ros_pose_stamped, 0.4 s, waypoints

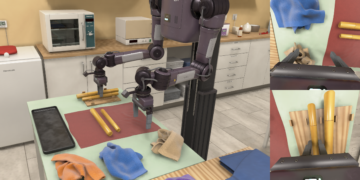R 414 -323 835, 0 0 -100, 0 -100 0, 23. L 409 223 922, 0 0 -100, 0 -100 0, 110. Base. Camera 905 1125 1482, -42 -83 -38, -90 45 2
right_pose: {position: {x: 0.4140, y: -0.3229, z: 0.8349}, orientation: {x: -1.000, y: 0.001, z: 0.002, w: 0.001}}
right_gripper: {position: 0.0230}
left_pose: {position: {x: 0.4086, y: 0.2228, z: 0.9217}, orientation: {x: -1.000, y: 0.000, z: 0.001, w: 0.000}}
left_gripper: {position: 0.1100}
base: {forward: 0.0000, left: 0.0000, turn_left: 0.000}

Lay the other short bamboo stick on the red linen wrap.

right_pose: {position: {x: 0.4138, y: -0.3232, z: 0.8344}, orientation: {x: -1.000, y: 0.001, z: 0.002, w: 0.001}}
right_gripper: {position: 0.0189}
left_pose: {position: {x: 0.4086, y: 0.2229, z: 0.9216}, orientation: {x: -1.000, y: 0.000, z: 0.000, w: 0.000}}
